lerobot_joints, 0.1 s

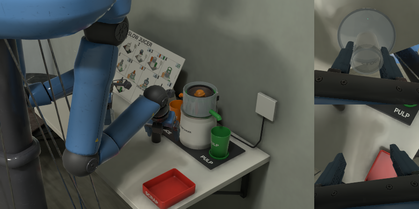R joints 0 -26 131 10 -83 158, 359 -178 184, 39 17 -91, 39 -92 0, 88. L joints -23 -10 115 0 -102 155, 358 98 139, 4 -2 -100, -74 -67 -2, 51. Torso joints 765. Base. Camera -670 -1006 1108, 66 55 -52, 64 -77 0
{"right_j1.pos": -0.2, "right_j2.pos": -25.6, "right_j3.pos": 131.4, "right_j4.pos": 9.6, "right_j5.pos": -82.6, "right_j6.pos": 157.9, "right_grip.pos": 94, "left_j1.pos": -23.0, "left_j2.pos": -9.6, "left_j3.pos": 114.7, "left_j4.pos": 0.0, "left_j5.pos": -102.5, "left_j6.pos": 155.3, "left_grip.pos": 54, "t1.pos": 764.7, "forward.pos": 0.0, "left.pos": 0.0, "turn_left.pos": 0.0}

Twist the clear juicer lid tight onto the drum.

{"right_j1.pos": -0.1, "right_j2.pos": -25.6, "right_j3.pos": 131.4, "right_j4.pos": 9.7, "right_j5.pos": -82.6, "right_j6.pos": 157.8, "right_grip.pos": 94, "left_j1.pos": -23.8, "left_j2.pos": -8.8, "left_j3.pos": 117.2, "left_j4.pos": -0.3, "left_j5.pos": -103.0, "left_j6.pos": 156.0, "left_grip.pos": 48, "t1.pos": 764.8, "forward.pos": 0.1, "left.pos": 0.0, "turn_left.pos": 0.0}
